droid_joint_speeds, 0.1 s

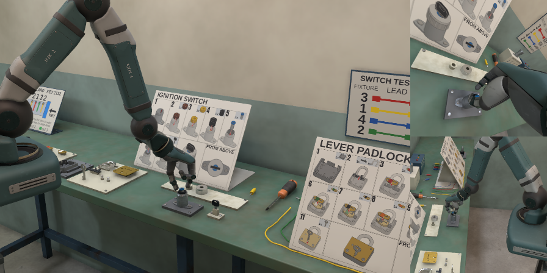R joints 19 34 133 -23 0, 494 -133 72, 0 0 -100, 95 -32 0, 11, tips 15 28 124, 15 65 126, 6 43 73. Torso joints 721. Camera -310 -1100 650, 65 69 -32, 73 -68 -1

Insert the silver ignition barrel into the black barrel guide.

[0.03, 0.02, -0.04, 0.02, -0.02, 0.88, 0.000, 0.000, 0.000, 0.000, 0.000, 0.000, 0.000, 0.000, 0.000, 0.000]
